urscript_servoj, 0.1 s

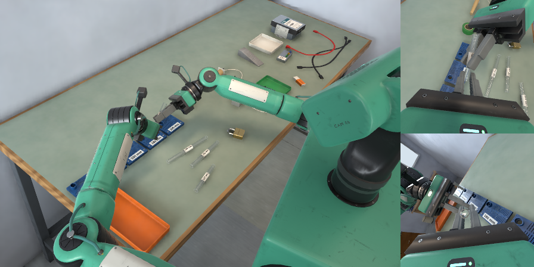R joints 16 55 -14 100 109 -57 -19, 600 -319 109, 41 81 -41, 57 -58 -58, 13. L joints 69 -4 -79 67 -95 52 -28, 599 -288 87, 0 -71 -71, -100 1 -1, 13. Torso joints 651. Camera 143 459 900, 27 -68 -68, -89 -45 10
servoj([0.2873, 0.9553, -0.2423, 1.7483, 1.9077, -0.9991, -0.3286]) # right
rq_move(225) # right
servoj([1.2118, -0.0779, -1.3748, 1.1676, -1.6551, 0.9005, -0.4905]) # left
rq_move(225) # left
set_torso([0.651])

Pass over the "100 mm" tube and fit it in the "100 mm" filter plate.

servoj([0.2867, 0.9556, -0.2420, 1.7489, 1.9061, -0.9967, -0.3271]) # right
rq_move(255) # right
servoj([1.2132, -0.0780, -1.3756, 1.1699, -1.6555, 0.9018, -0.4867]) # left
rq_move(163) # left
